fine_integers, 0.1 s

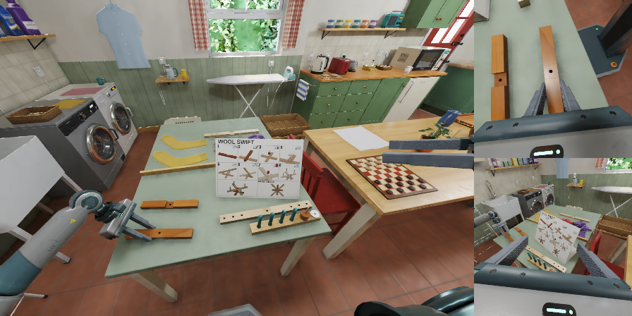R 384 -464 434, 71 55 -44, 52 -83 -21, 128. L 494 289 20, -7 -45 -89, -99 16 0, 35. Base. Head -10 40. Camera 136 -16 681, 75 -13 -65, -17 -98 0
38426,-46365,43446,-22828,-4967,-13104,12800,49364,28941,1962,17839,-20884,4364,3537,0,0,0,-1741,6992

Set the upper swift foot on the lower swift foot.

38418,-46371,43451,-22826,-4974,-13117,12800,49647,28806,4577,18584,-20352,4568,2538,2,-2,-5,-1752,6983
